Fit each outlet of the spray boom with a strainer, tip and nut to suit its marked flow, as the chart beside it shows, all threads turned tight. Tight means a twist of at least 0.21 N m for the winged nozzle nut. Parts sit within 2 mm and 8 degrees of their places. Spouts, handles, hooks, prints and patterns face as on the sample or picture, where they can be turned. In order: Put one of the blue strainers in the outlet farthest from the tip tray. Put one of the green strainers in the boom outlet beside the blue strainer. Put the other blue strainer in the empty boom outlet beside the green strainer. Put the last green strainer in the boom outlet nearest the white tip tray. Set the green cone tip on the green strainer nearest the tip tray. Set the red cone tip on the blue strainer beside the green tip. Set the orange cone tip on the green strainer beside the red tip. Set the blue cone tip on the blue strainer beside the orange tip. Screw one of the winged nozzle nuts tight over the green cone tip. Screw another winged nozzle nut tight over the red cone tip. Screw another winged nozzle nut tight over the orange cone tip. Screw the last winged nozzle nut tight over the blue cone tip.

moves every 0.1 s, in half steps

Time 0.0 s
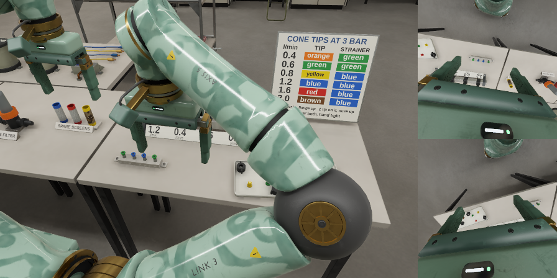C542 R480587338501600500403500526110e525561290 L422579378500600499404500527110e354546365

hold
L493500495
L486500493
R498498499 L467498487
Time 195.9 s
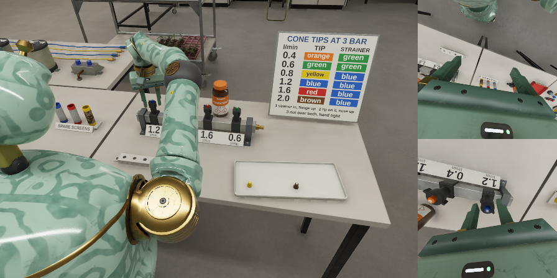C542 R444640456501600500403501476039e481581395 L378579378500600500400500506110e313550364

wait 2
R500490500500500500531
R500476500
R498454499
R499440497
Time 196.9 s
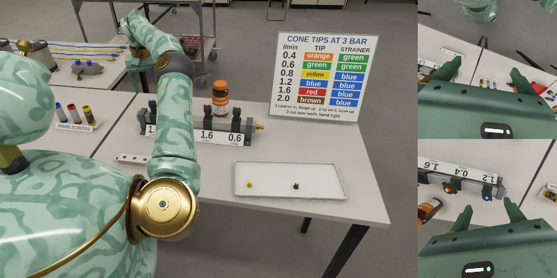C542 R443625456501600500403501476070e476574392 L378579378500600500400500506110e313550364

hold
R501496498
hold
hold
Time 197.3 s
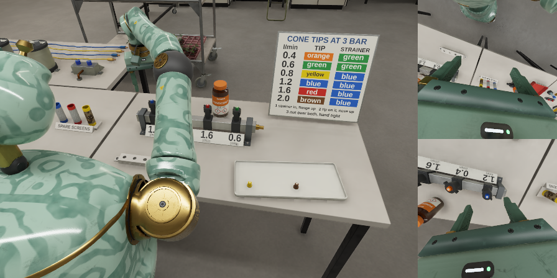C542 R443623456501600500403501476070e476574392 L378579378500600500400500506110e313550364

hold
hold
hold
hold
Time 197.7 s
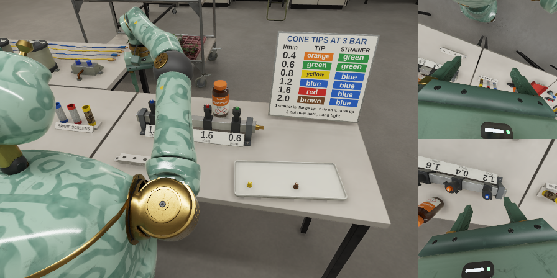C542 R444623456501600500403501476070e476574392 L378579378500600500400500506110e313550364

hold
hold
hold
hold
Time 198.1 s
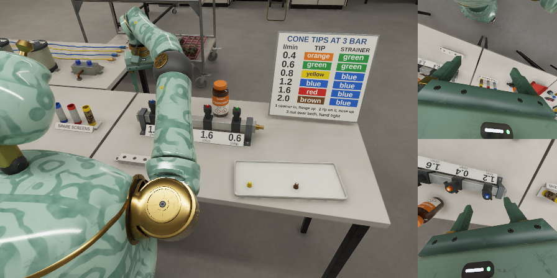C542 R444623456501600500403501476070e476574392 L378579378500600500400500506110e313550364

done
